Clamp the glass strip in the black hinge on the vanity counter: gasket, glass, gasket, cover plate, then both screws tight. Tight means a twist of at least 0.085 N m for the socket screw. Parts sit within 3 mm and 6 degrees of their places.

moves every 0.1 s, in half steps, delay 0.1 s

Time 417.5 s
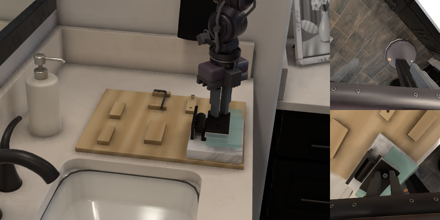C529 R536654527500600500582500558018e565517545 L603587350500600500448500586110e680509359

hold
hold
hold
hold
hold
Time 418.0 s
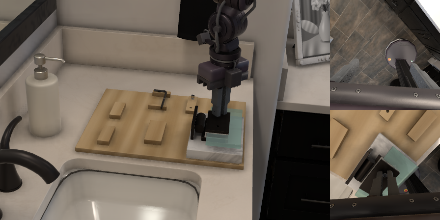C529 R536654527500600500582500558009e565517545 L603587350500600500449500586110e680509359

R502498499501504502500
R502498499499524503500
R502498499498550501500
R502498499500582500500
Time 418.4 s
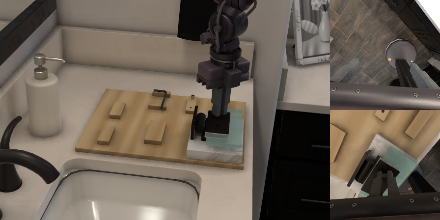C529 R536654527500600500589500546009e565517546 L603587350500600500448500586110e679509359

R502498499500606500500
R502498499500614500500
R502498499500614500500
R502498499500616500500
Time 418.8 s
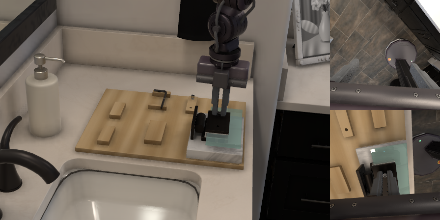C529 R536654527500600500595500468009e568520550 L603587350500600500448500586110e680509360

R502498499501616502500
R504498499501616502500
R504498499500616500500
R504498499500616500500
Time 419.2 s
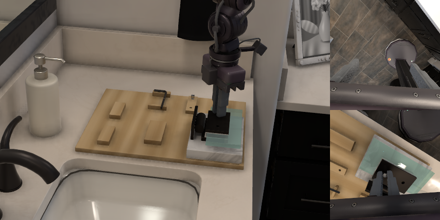C529 R536654527500600500535500406009e571523554 L603587350500600500448500586110e680509359

R504498499500616500500
R504498499500618500500
R504498499500616500500
R503498497500616500500
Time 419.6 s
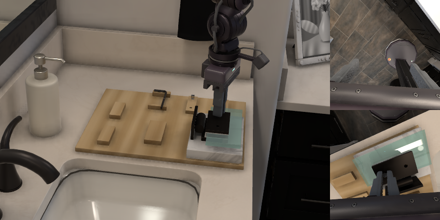C529 R536654527500600500448501415009e573526557 L603587350500600500448500586110e680509359

R503498497500616500500
R503498497500616500500
R503498497500616500500
R503498497500616500500
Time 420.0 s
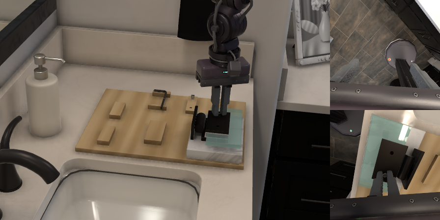C529 R536654527501600500401501487009e575529560 L603587350500600500449500586110e679509359

R503498497499616503500
R501498497499616503500
R501498497500616500500
R501498497500616500500
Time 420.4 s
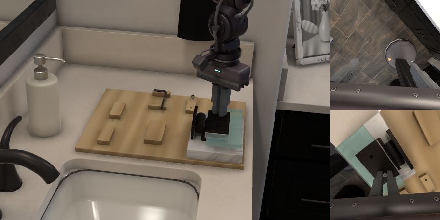C529 R536654527500600500428500570009e577532562 L603587350500600500448500586110e679509359

R501498497498616501500
R501498497498616501500
R501498497500612500500
R501498497500592500500e507516510
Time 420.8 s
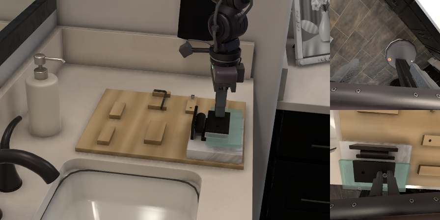C529 R536654527500600500509500600009e579535563 L603587350500600500448500586110e679509359

R501498497501566502500
R501498497501534502500
R502498499498510501500
hold
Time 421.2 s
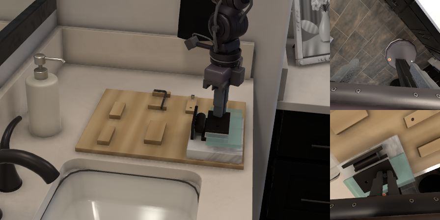C529 R536654527500600500548500587009e579537565 L603587350500600500448500586110e679509359

hold
R502498499500496500510
R502498499500490500508
R502498499501474502500
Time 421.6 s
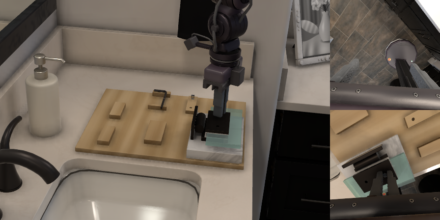C529 R536654527500600500547500588009e580537565 L603587350500600500448500586110e679509359

R501498497501454502500
R502498499500424500500
R502498499500398500500
R503498501500386500500
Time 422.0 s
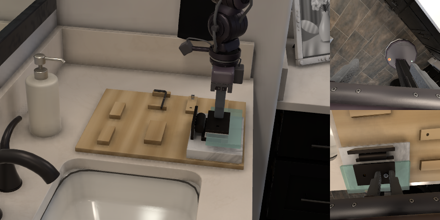C529 R536654527500600500502500600017e579536564 L603587350500600500448500586110e679509359

R503498501500384500500
R503498501500384500500
R504498499500384500500
R504498499500384500500
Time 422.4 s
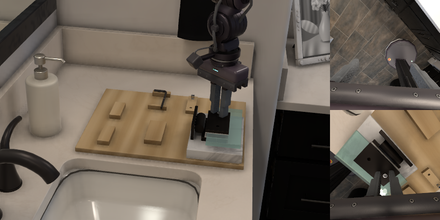C529 R536654527500600500423500564017e577532562 L603587350500600500448500586110e679509359

R503500501500384500500e494490496
R502500499501384502500
R503498501501384502500
R503498501500384500500
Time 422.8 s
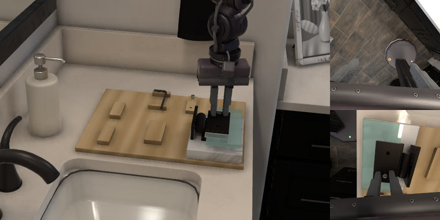C529 R536654527500600500402500480017e575530560 L603587350500600500448500586110e679509359

R502498499500384500500
R502498499500384500500
R503498501500384500500
R503498501500384500500
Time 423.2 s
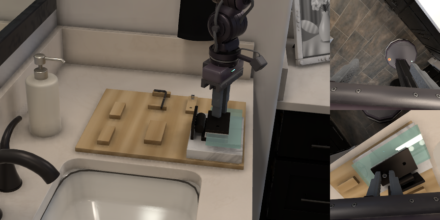C529 R536654527500600500454501411017e573527557 L603587350500600500448500586110e680509359

R504500501500384500500
R502500499498384501500
R502498499500384500500
R502498499500384500500
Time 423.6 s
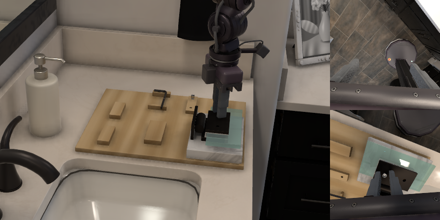C529 R536654527500600500541500409017e571523554 L603587350500600500448500586110e680509359

R502498499500384500500
R503498501500382500500
R503498501500384500500
R502498499498384501500
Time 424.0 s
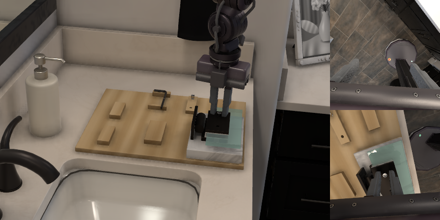C529 R536654527500600501597500475017e568520550 L603587350500600500448500586110e680509359

R502500499498388501500
R502500499500408500500
R504498501500434500500
R503498501500466500500
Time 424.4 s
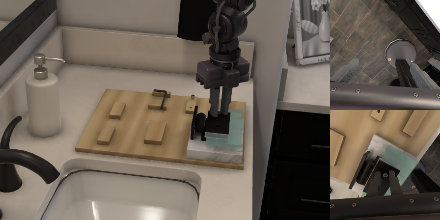C529 R536654527500600500587500549017e565517546 L603587350500600500448500586110e680509359

R502498499500490500500
hold
hold
R503500501500500500483
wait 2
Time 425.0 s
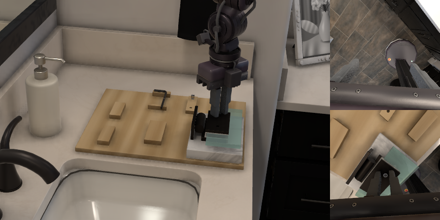C529 R536654527500600500582500557017e565516545 L603587350500600500448500586110e680509359

hold
hold
hold
R502498499501504502500
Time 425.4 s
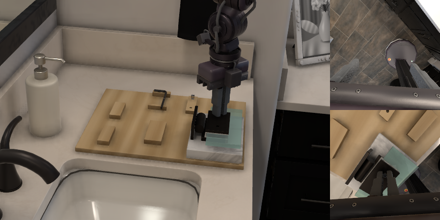C529 R536654527500600500582500557008e564516545 L603587350500600500449500586110e680509359

R502498499501526502500
R502498499500552500500
R502498499500580500500
R502498499500604500500
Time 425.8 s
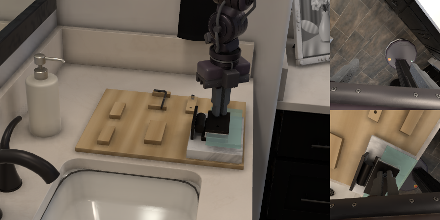C529 R536654527500600500595500532008e565517546 L603587350500600500448500586110e680509359

R502498499500614500500
R502498499501616502500
R502498499501616502500
R502498499498616501500
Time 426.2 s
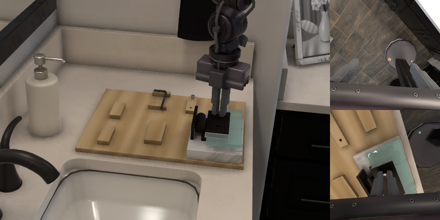C529 R536654527500600501585500447008e568520551 L603587350500600500448500586110e680509359

R502498499498616501500
R504498499500616500500
R504498499500616500500
R504498499500616500500
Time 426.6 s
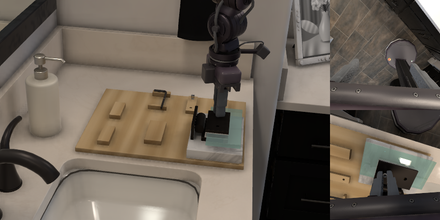C529 R536654527500600500512500401008e571524554 L603587350500600500448500586110e680509359

R504498499500616500500
R504498499500616500500
R504498499500616500500
R503498497500616500500
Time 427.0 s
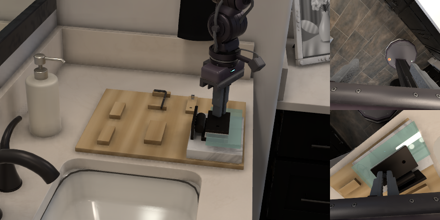C529 R536654527500600500430500429008e574527557 L603587350500600500448500586110e680509359

R503498497500616500500
R503498497500616500500
R503498497500616500500
R503498497500616500500
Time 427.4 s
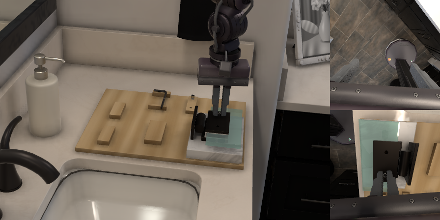C529 R536654527500600500401500510008e575530560 L603587350500600500449500586110e679509359

R501498497498616501500e511520513
R501498497498616501500
R501498497500616500500
R501498497500616500500
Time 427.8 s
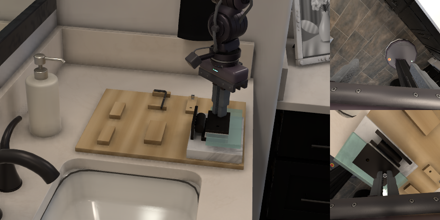C529 R536654527500600500446500584008e578533563 L603587350500600500448500586110e679509359

R501498497498616501500
R501498497499612503500
R501498497501592502500
R501498497500566500500
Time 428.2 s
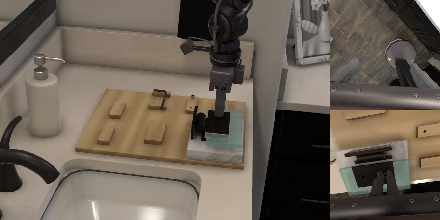C529 R536654527500600500528500596008e579536564 L603587350500600500448500586110e679509359

R502498499498534501500
R502498499498510501500
R502498499500502500500
hold
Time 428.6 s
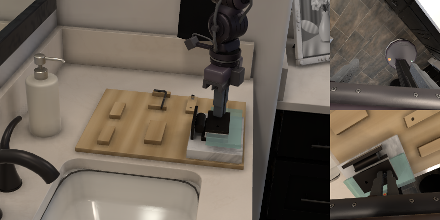C529 R536654527500600500549500587008e579537564 L603587350500600500448500586110e679509359

hold
R502498499500496500510
R502498499500490500500
R502498499500474500500
R501498497501454502500
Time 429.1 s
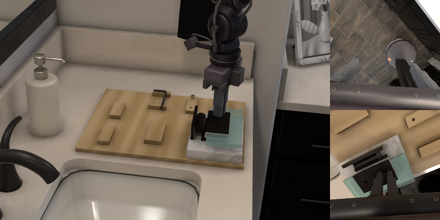C529 R536654527500600500546500589008e579537564 L603587350500600500448500586110e679509359

R502498499501424502500
R504498501500398500500e496494495
R504498501500386500500
R503500501500384500500
